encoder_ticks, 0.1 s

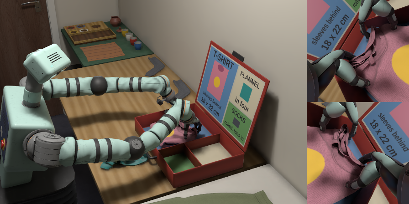R joints 88 24 -35 46 73 -80 30, 754 -82 821, -5 1 -100, 92 39 -5, 60, tips 13 3 104, 18 76 105, 3 75 105. L joints 95 24 -51 41 82 -73 32, 755 48 823, -6 0 -100, -92 39 5, 60, tips 12 -3 104, 18 -76 105, 4 -76 105. Torso joints 123. Base. Camera 46 -1412 1882, 32 80 -51, 92 -38 -2
3053,2326,1650,2575,2880,1139,2385,60,13,3,104,18,76,105,3,75,105,3131,2316,1471,2511,2981,1219,2409,60,12,-3,104,18,-76,105,4,-76,105,123,0,0,2048

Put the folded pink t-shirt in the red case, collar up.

3066,2316,1651,2543,2879,1151,2367,60,13,2,104,18,76,105,3,75,105,3144,2298,1475,2466,2982,1231,2381,60,12,-3,104,18,-76,105,3,-76,105,123,0,0,2048
